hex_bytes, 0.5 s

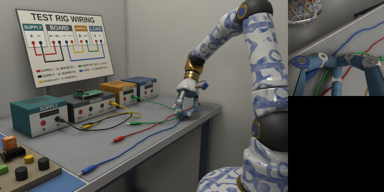R 144 303 886, -30 82 -48, -95 -28 10, 0, tips 0 -6 134, 6 4 136, -6 5 135. Base. Camera 323, 0 25 97, 100 0 0

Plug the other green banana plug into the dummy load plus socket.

800800800800800800D1780071E8118DC87482473F866823800800800
